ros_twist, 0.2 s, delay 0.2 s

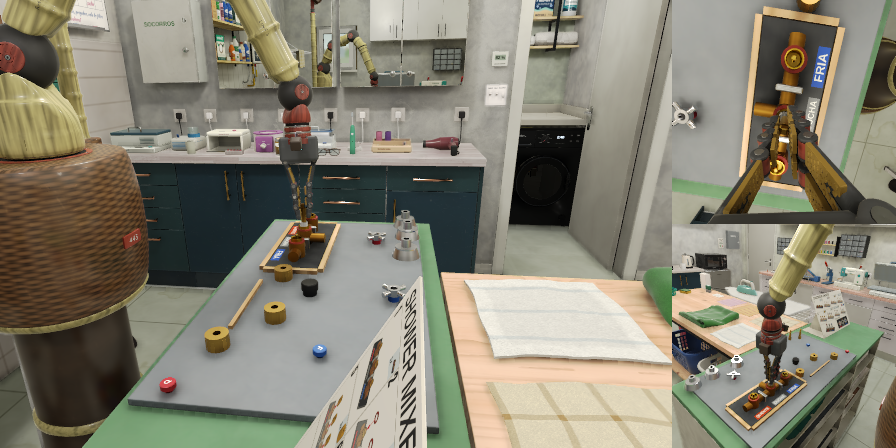R 544 183 986, 5 -11 -99, -98 -20 -3, 9. Base. Camera 778 -817 1307, -14 93 -33, 99 14 -2

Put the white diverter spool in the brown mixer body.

twist: {linear: {x: 0.012, y: 0.002, z: 0.028}, angular: {x: 0.00, y: 0.00, z: 0.00}}
gripper: {position: 0.000}
cmd_vel: {linear: {x: 0.000, y: 0.000}, angular: {z: 0.00}}
